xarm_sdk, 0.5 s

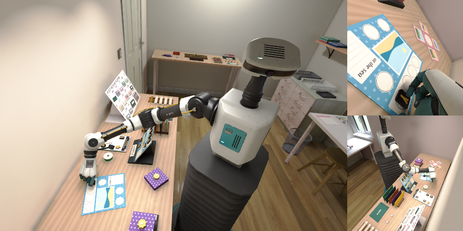R 410 -549 10, 16 -12 -98, 62 79 1, 18, tips 17 24 107, 17 70 108, 6 44 65, -10 42 57, -22 41 52. Base. Camera 641 85 888, -68 -45 -59, -60 80 9
arm.set_servo_cartesian([409.5, -548.7, 9.7, 179.7, 11.8, 141.9])
arm.set_gripper_position(163)
arm.move_thumb(16.7, 23.6, 106.6)
arm.move_index(16.8, 69.7, 108.2)
arm.move_middle(6.3, 44.4, 64.8)
arm.move_ring(-9.9, 42.0, 56.7)
arm.move_little(-22.2, 41.3, 52.0)
base.move(0.0, 0.0, 0.0)

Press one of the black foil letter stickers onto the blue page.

arm.set_servo_cartesian([406.7, -553.8, -1.2, 179.7, 11.8, 141.9])
arm.set_gripper_position(165)
arm.move_thumb(16.6, 23.6, 106.4)
arm.move_index(16.5, 69.8, 108.2)
arm.move_middle(6.3, 44.3, 73.1)
arm.move_ring(-9.9, 38.8, 63.4)
arm.move_little(-21.3, 39.4, 58.4)
base.move(-0.1, 0.0, 0.0)
